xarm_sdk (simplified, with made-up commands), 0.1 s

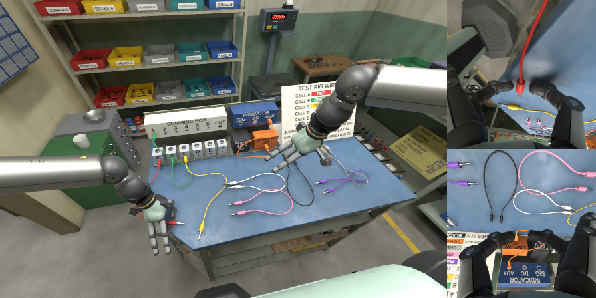R 490 -341 1038, 20 5 -98, -19 98 1, 20, tips 0 -20 129, 23 99 133, 0 18 131, -23 102 129. L 415 122 854, -17 -32 -93, 97 -24 -10, 24, tips 0 21 129, 23 -103 129, 0 -20 131, -23 -103 129. Base. Camera 133 -16 1514, 68 -13 -72, -19 -98 0
right.set_servo_cartesian([489.5, -340.7, 1037.6, 179.6, 11.9, -168.9])
right.set_gripper_position(137)
right.move_thumb(0.0, -19.9, 128.8)
right.move_index(23.0, 98.7, 132.6)
right.move_middle(0.0, 18.1, 130.7)
right.move_ring(-23.0, 102.4, 129.2)
left.set_servo_cartesian([415.3, 122.0, 853.5, -174.1, 20.5, 78.2])
left.set_gripper_position(161)
left.move_thumb(0.0, 21.2, 128.7)
left.move_index(23.0, -103.0, 128.7)
left.move_middle(0.0, -20.4, 130.6)
left.move_ring(-23.0, -102.7, 129.1)
base.move(0.0, 0.0, 0.0)

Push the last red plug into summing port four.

right.set_servo_cartesian([489.7, -340.5, 1037.7, 179.7, 11.9, -168.9])
right.move_thumb(0.0, -20.3, 129.1)
right.move_index(23.0, 103.1, 128.1)
right.move_middle(0.0, 17.5, 130.6)
right.move_ring(-23.0, 102.7, 129.3)
left.set_servo_cartesian([414.9, 124.3, 848.6, -173.5, 20.4, 78.6])
left.set_gripper_position(194)
left.move_thumb(0.0, 25.9, 133.3)
left.move_middle(0.0, -20.4, 130.7)
left.move_ring(-23.0, -103.0, 129.3)
